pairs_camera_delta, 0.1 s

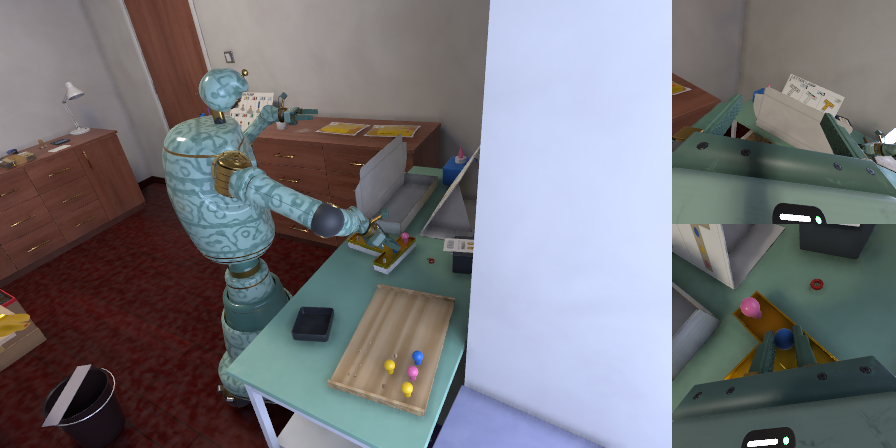R 213 76 1418, 76 43 48, 26 47 -84, 25. L -105 -498 1783, 99 3 -15, -15 47 -87, 110. Base. Camera 882, -13 -85 -52

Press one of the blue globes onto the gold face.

R: position x=+0 y=+1 z=+1 rotation rx=+0.2 ry=+0.0 rz=+0.0 grip=-25 | L: position x=+0 y=+0 z=+0 | base forward=+0 left=+0 turn_left=+0.0
